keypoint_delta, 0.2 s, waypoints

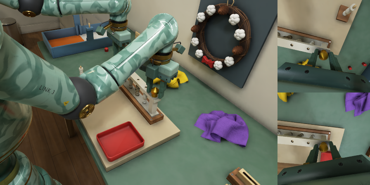R 77 417 518, 0 100 0, 78 0 -62, 36. L -61 419 739, -1 100 0, -55 0 84, 35. Base. Camera 561, 3 63 77, 100 -5 0

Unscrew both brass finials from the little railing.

R501499500528501498469501504 L500500500528499488474499513 B500500500
